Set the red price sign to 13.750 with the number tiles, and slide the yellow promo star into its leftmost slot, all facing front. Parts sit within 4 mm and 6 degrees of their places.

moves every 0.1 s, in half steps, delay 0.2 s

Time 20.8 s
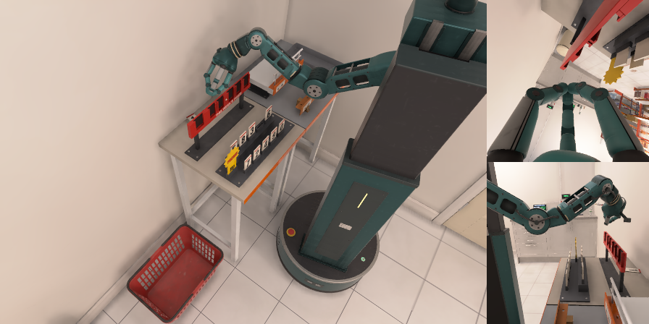C555 R478707475456566439581500441000t500492653i507504652m494504653e572696476

R520500558501506498500 B483500512
R520500558501504498500 B483500513
R520498558500504500500m504497497 B483500513
R522500559500506500500 B482500513
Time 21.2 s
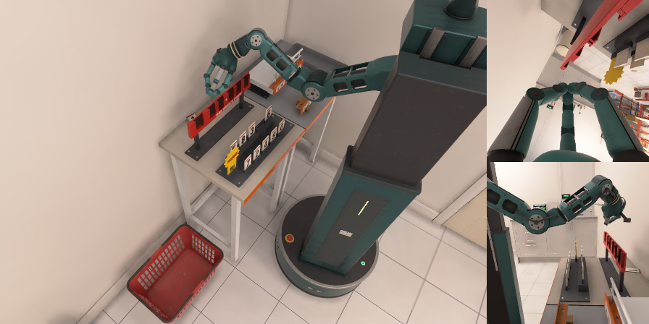C555 R478707475456566440581500441000t500492653i507504652m494504653e571696473

R522500559500506500500 B483500513
R520500558500504500500t500503498 B483500513
R520500558500504500500 B483500513
R521500556500506500500 B483500512
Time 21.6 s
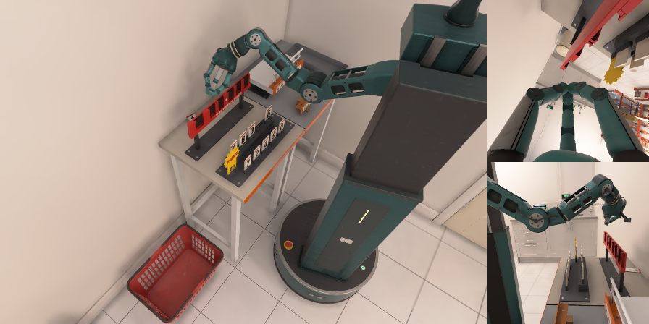C555 R477707475456566439581500441000t500492653i507504652m493504653e569696470

R521498556502506501500 B484500512
R521498556500504500500t500504498 B484500512
R520500554500504500500 B485500512
R518500551500506500500 B485500511
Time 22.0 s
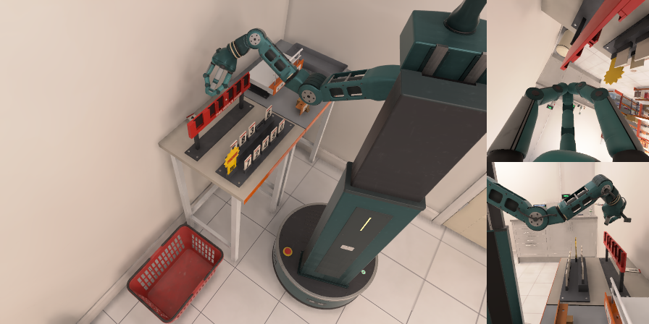C555 R477707475456567440581500441000t500492652i507504652m494504653e568695467

R519500549 B486500510
R519500549500504500500 B486500510
R517500547500504500500 B487500510
R517500542500504500500 B488500509
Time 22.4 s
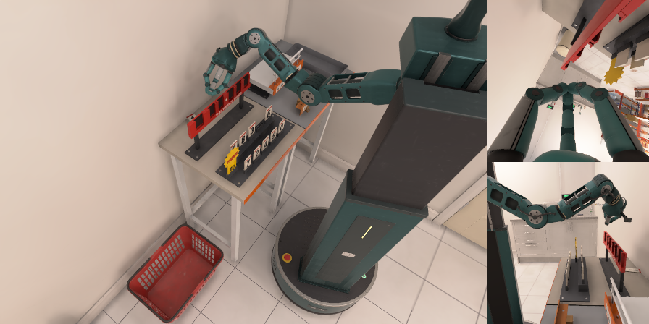C555 R477707476456566439581500441000t500492652i507504652m494504653e567693464

R515498540500504500500 B489500508
R516500538500504500500 B490500508
R514500537502504501500 B491500507
R511500533502504501500 B491500506
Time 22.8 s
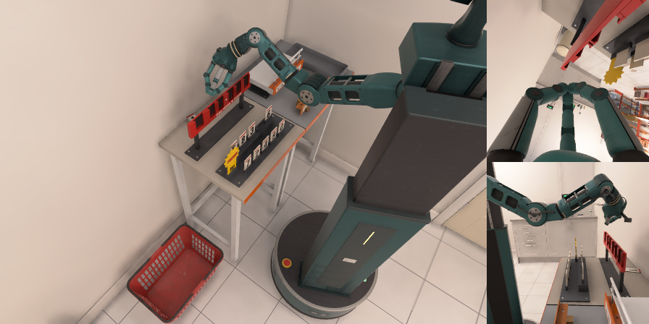C555 R477707476456566439581500441000t500492652i507504652m494504653e566691462

R512500531500504500500 B492500505
R512500524 B493500505
R508498521500502500500 B494500504
R509500519 B495500504
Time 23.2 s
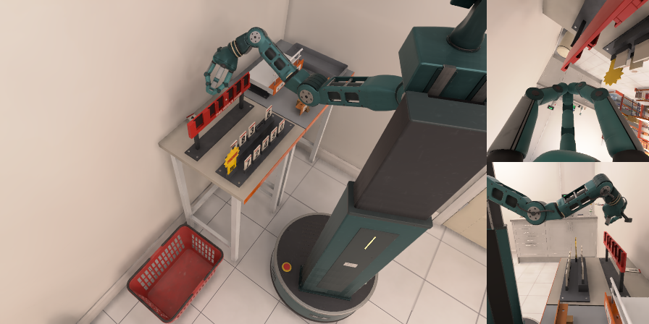C555 R478707477455566440580500440000t500492652i507504652m494504653e565690461

R508500517500502500500 B497500503
R505500512 B498500502
R503500509500502500500
R505500506
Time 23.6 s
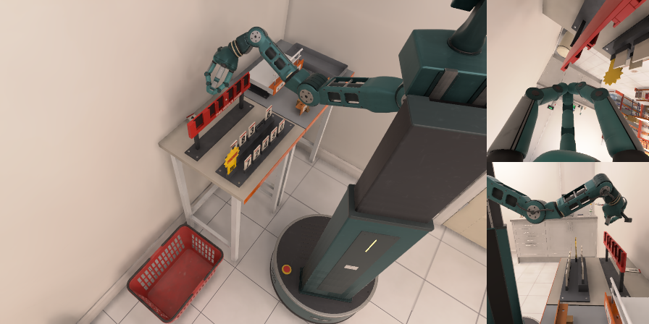C555 R478707477455566440580500440000t500492652i507504652m494504653e565689460

R502500501
R501500498 B500500501
B500500503
R502500499 B500500504
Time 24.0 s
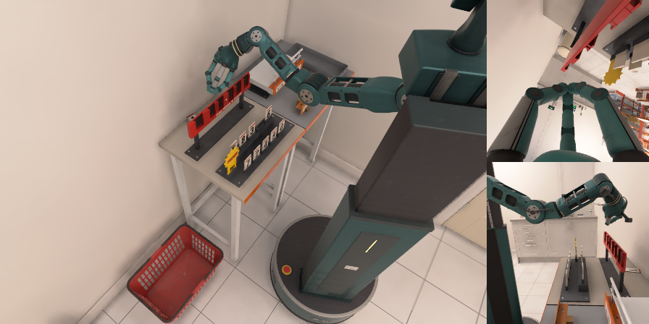C555 R479707478455566441580500440000t500492652i507504652m494504653e566689460

R503500503 B500500505
R504500507500502500500 B500500506
R505500510 B500500507
R507500511500502500500 B500500508
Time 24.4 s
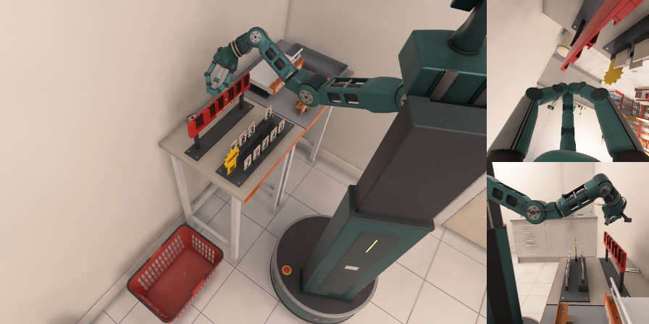C555 R478707476455567440580500440000t500492652i507504652m494504653e565689459

R509500511500504500500 B499500509
R509500513i497498497 B499500510
R510500515500502500500 B500500511
R511498518500504500500i497498498 B501500512
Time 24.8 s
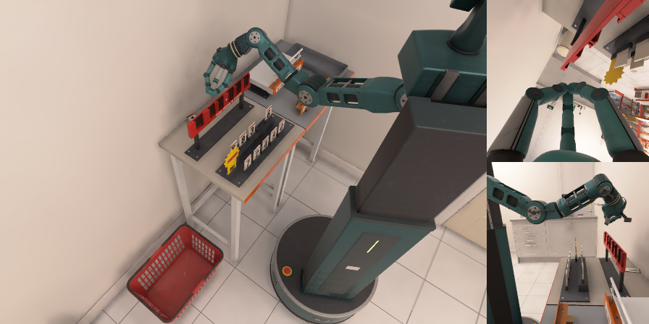C555 R477707476455566440580500440000t500492652i507504652m494504653e565690459

R514500523500506500500 B500500513
R514500525 B500500513
R514500523500504500500 B500500514
R516498523500506500500 B500500515
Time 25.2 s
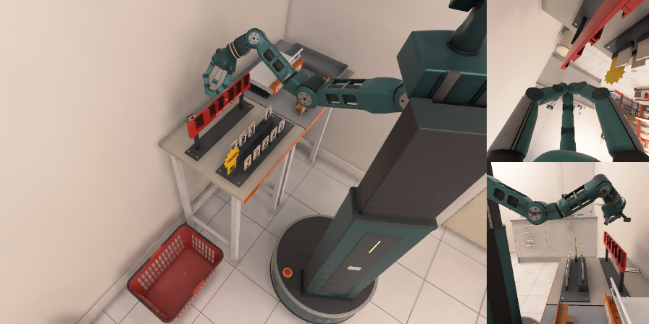C555 R477707475456566440581500441000t500492652i507504652m494504652e564691458

R517500526500506500500m504498498 B500500517
R519500528500506500500 B500500517
R520500531500506500500 B500500518
R521500533500506500500 B500500518
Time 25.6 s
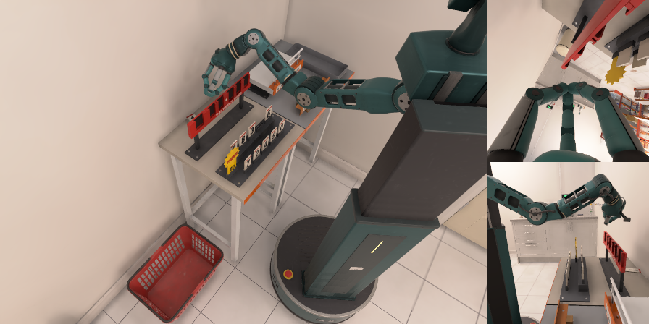C555 R476707474456566439581500442000t500492652i507504652m494504652e563691458

R521500533500506500500 B500500519
R521500535500508500500 B500500519
R521500535500508500500 B500500521
R522500538500508500500 B500500521
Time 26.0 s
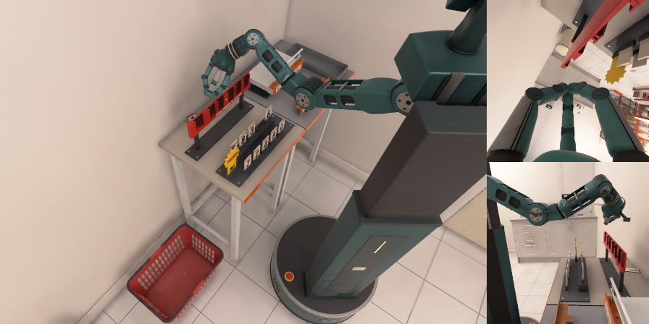C555 R476707473457566439582500442000t500492652i507504652m494504652e562692458

R524500538500508500500 B500500522
R525500541500508500500 B500500522
R525500541500508500500 B500500522
R527498543500508500500 B500500523
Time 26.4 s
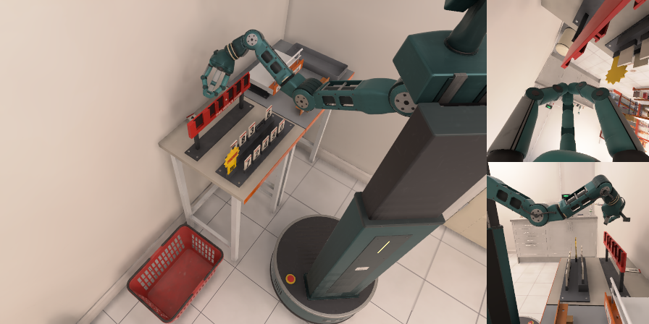C555 R475707472457566439582500442000t500492652i507504652m494504652e562693458

R527500543500508500500 B500500524
R527500543501508498500 B500500524
R527500543501510498500i496498498 B500500524
R526500545500510500500 B500500524
